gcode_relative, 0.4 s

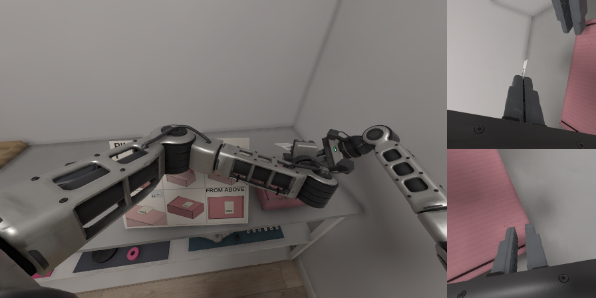R 575 -242 124, 26 55 -79, 93 6 35, 12. L 510 -148 223, 93 -9 -35, -36 -4 -93, 0. Base. Head 10 42. Camera 122 14 544, 73 13 -67, 17 -98 0

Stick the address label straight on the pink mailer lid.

T2 G91 G1 X-24.6 Y-43.7 Z-63.8 A-4.6 B-0.3 C-3.2 S0.0
